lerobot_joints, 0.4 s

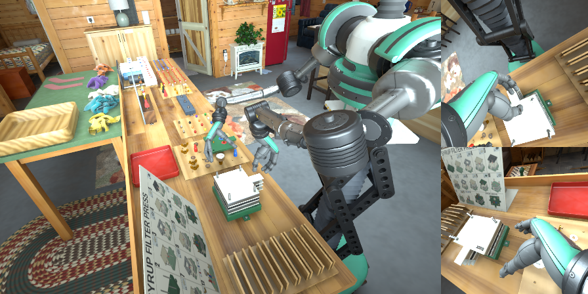R joints 30 22 -33 68 76 -67 2, 475 -61 114, -49 55 -68, 85 45 -25, 96, tips 15 -12 123, 21 106 124, 4 106 125, -13 107 122, -28 104 102. L joints 76 41 -100 112 84 -75 -78, 334 103 164, 37 23 -90, 79 44 43, 33, tips 15 -23 124, 24 -71 125, 6 -71 125, -10 -40 66, -22 -39 59. Torso joints 438. Base. Camera 418 742 719, 7 -81 -58, -100 -4 -5
{"right_j1.pos": 30.3, "right_j2.pos": 22.1, "right_j3.pos": -32.7, "right_j4.pos": 68.3, "right_j5.pos": 76.4, "right_j6.pos": -66.9, "right_j7.pos": 1.6, "right_grip.pos": 100, "right_thumb_x.pos": 15.0, "right_thumb_y.pos": -12.1, "right_thumb_z.pos": 123.1, "right_index_x.pos": 21.1, "right_index_y.pos": 105.7, "right_index_z.pos": 124.2, "right_middle_x.pos": 4.0, "right_middle_y.pos": 106.3, "right_middle_z.pos": 125.3, "right_ring_x.pos": -12.5, "right_ring_y.pos": 106.7, "right_ring_z.pos": 121.6, "right_little_x.pos": -28.2, "right_little_y.pos": 104.4, "right_little_z.pos": 102.2, "left_j1.pos": 75.8, "left_j2.pos": 40.5, "left_j3.pos": -100.3, "left_j4.pos": 112.2, "left_j5.pos": 83.8, "left_j6.pos": -75.1, "left_j7.pos": -78.2, "left_grip.pos": 34, "left_thumb_x.pos": 15.0, "left_thumb_y.pos": -22.8, "left_thumb_z.pos": 124.1, "left_index_x.pos": 24.0, "left_index_y.pos": -71.1, "left_index_z.pos": 124.9, "left_middle_x.pos": 6.1, "left_middle_y.pos": -70.5, "left_middle_z.pos": 125.4, "left_ring_x.pos": -10.0, "left_ring_y.pos": -40.0, "left_ring_z.pos": 65.7, "left_little_x.pos": -21.6, "left_little_y.pos": -39.3, "left_little_z.pos": 59.3, "t1.pos": 437.6, "forward.pos": 0.0, "left.pos": 0.0, "turn_left.pos": 0.0}

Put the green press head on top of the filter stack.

{"right_j1.pos": 30.3, "right_j2.pos": 22.1, "right_j3.pos": -32.7, "right_j4.pos": 68.4, "right_j5.pos": 76.3, "right_j6.pos": -66.9, "right_j7.pos": 1.7, "right_grip.pos": 100, "right_thumb_x.pos": 14.9, "right_thumb_y.pos": -12.0, "right_thumb_z.pos": 123.1, "right_index_x.pos": 21.1, "right_index_y.pos": 105.6, "right_index_z.pos": 124.3, "right_middle_x.pos": 3.9, "right_middle_y.pos": 106.3, "right_middle_z.pos": 125.3, "right_ring_x.pos": -12.6, "right_ring_y.pos": 106.7, "right_ring_z.pos": 121.6, "right_little_x.pos": -28.2, "right_little_y.pos": 104.3, "right_little_z.pos": 102.2, "left_j1.pos": 71.0, "left_j2.pos": 27.5, "left_j3.pos": -104.9, "left_j4.pos": 112.6, "left_j5.pos": 66.6, "left_j6.pos": -74.2, "left_j7.pos": -52.0, "left_grip.pos": 34, "left_thumb_x.pos": 15.0, "left_thumb_y.pos": -22.3, "left_thumb_z.pos": 124.1, "left_index_x.pos": 24.0, "left_index_y.pos": -71.3, "left_index_z.pos": 124.9, "left_middle_x.pos": 6.1, "left_middle_y.pos": -70.7, "left_middle_z.pos": 125.4, "left_ring_x.pos": -10.1, "left_ring_y.pos": -40.2, "left_ring_z.pos": 65.8, "left_little_x.pos": -21.2, "left_little_y.pos": -39.5, "left_little_z.pos": 59.3, "t1.pos": 437.5, "forward.pos": 0.0, "left.pos": 0.0, "turn_left.pos": 0.0}
